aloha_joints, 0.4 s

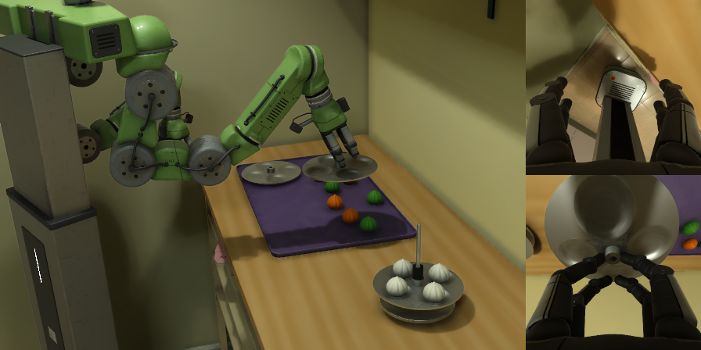R joints 29 -21 92 68 113 157 20, 461 -406 1055, 34 -16 -93, 45 89 0, 19, tips 19 -18 146, 18 17 146, -18 9 144, -18 -10 144. L joints -1 -58 89 86 111 159 -141, 344 193 901, 0 0 -100, 31 -95 0, 126, tips 18 74 147, 18 -74 147, -18 -74 147, -18 74 147. Torso joints 678. Base. Camera -632 -1531 1663, 55 74 -38, 78 -62 -6
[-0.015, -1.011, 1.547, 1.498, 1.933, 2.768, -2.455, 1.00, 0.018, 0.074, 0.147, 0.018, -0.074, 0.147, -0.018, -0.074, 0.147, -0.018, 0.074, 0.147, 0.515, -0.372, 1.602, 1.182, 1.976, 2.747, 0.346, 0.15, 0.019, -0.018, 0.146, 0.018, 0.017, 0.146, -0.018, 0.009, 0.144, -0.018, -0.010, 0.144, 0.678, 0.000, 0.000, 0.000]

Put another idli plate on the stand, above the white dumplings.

[-0.015, -1.008, 1.543, 1.503, 1.922, 2.780, -2.465, 1.00, 0.018, 0.074, 0.147, 0.018, -0.074, 0.147, -0.018, -0.074, 0.147, -0.018, 0.074, 0.147, 0.789, -0.068, 1.562, 0.909, 2.093, 2.795, 0.007, 0.03, 0.019, -0.012, 0.144, 0.018, 0.009, 0.144, -0.018, 0.009, 0.144, -0.018, -0.010, 0.144, 0.678, 0.000, 0.000, 0.000]
